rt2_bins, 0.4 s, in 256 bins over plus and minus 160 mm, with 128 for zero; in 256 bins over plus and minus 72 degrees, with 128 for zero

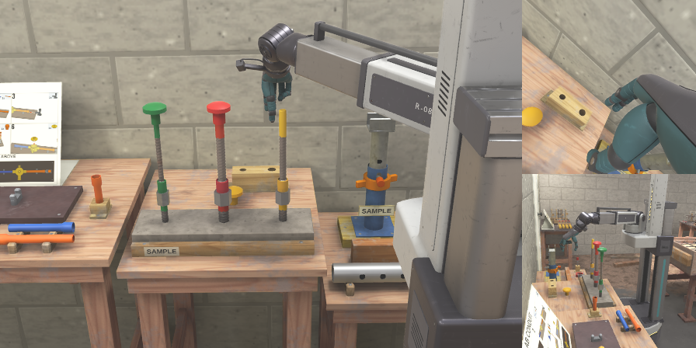R 657 429 1039, -1 -2 -100, 100 3 -1, 69, tips 15 6 122, 24 90 123, 7 90 123, -8 31 78, -18 32 70. Base. Camera -830 449 1566, 90 1 -43, 0 -100 -2

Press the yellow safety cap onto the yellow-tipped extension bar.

0 158 141 106 128 128 156 67 128 128 128 128 128 128 128 128 128 128 128 128 128 128 128 128 128 128
